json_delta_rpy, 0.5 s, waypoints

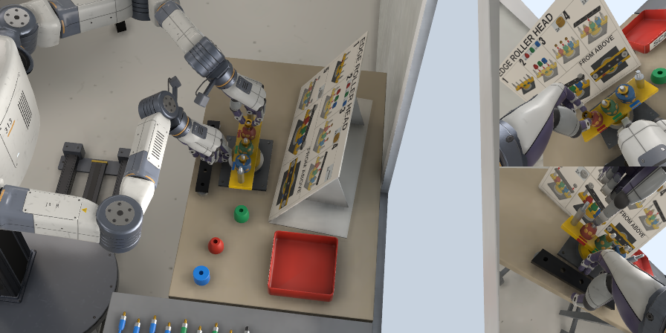R 529 119 25, 0 0 -100, 100 0 0, 47, tips 15 16 124, 23 78 125, 6 78 125, -10 41 64, -22 40 59. L 626 169 117, 0 0 -100, -99 10 0, 5, tips 16 -32 124, 16 -61 125, 7 -43 70, -10 -40 62, -21 -39 57. Base. Camera 798 -1005 1768, -8 53 -84, 99 13 -1

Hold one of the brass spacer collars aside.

{"right": {"position": {"x": -0.1, "y": -0.1, "z": 0.1}, "grip": 0.50, "thumb": {"thumb_x": 0.1, "thumb_y": -0.8, "thumb_z": 0.2}, "index": {"index_x": 0.0, "index_y": 0.2, "index_z": 0.0}, "middle": {"middle_x": 0.0, "middle_y": 0.3, "middle_z": 0.1}, "ring": {"ring_x": 0.0, "ring_y": -1.1, "ring_z": 1.6}, "little": {"little_x": 0.3, "little_y": 0.0, "little_z": 0.4}}, "left": {"position": {"x": -22.5, "y": 33.8, "z": 33.0}, "rotation": {"roll": 0.1, "pitch": -0.1, "yaw": -14.0}, "grip": 0.00, "thumb": {"thumb_x": 0.6, "thumb_y": -7.8, "thumb_z": -2.0}, "index": {"index_x": 1.1, "index_y": 8.0, "index_z": -2.0}, "middle": {"middle_x": 0.1, "middle_y": -0.1, "middle_z": -5.0}, "ring": {"ring_x": 0.1, "ring_y": -0.9, "ring_z": -4.4}, "little": {"little_x": 0.1, "little_y": -0.1, "little_z": -3.2}}}
